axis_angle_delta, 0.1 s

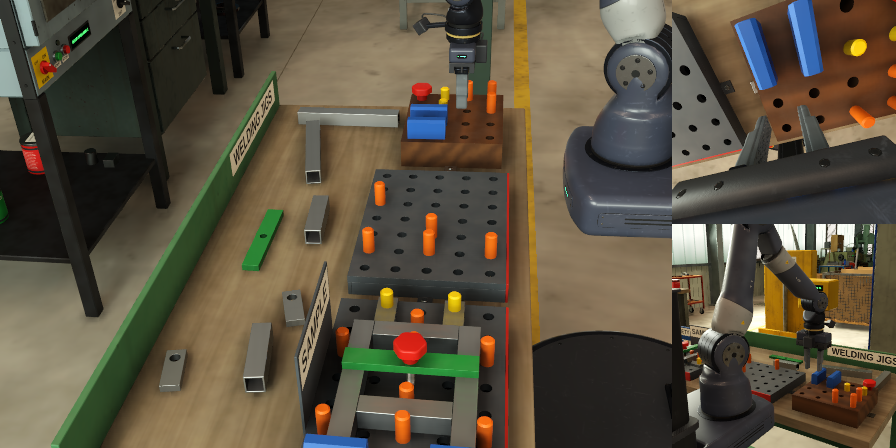R 371 -115 137, 0 0 -100, 0 -100 0, 35. Base. Camera 315 1428 842, 17 -82 -54, -98 -17 -6

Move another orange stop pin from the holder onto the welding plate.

position: -2.6 -4.7 -0.1; rotation: -0.97 0.24 0.03 0.4
base: 0.0 0.0 0.0
